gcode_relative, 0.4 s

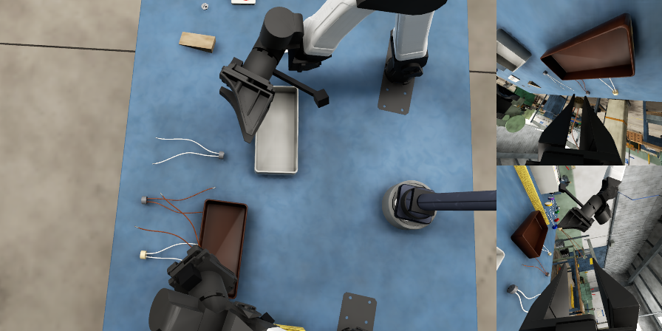R 348 -42 164, 24 97 7, -5 -6 100, 45. L 368 198 109, 41 -51 -75, 59 78 -21, 16. Camera 309 151 915, 4 -18 -98, -98 -22 0

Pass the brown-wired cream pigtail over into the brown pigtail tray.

T2 G91 G1 X-7.6 Y16.3 Z-2.9 A11.0 B2.3 C-10.0 S14.2
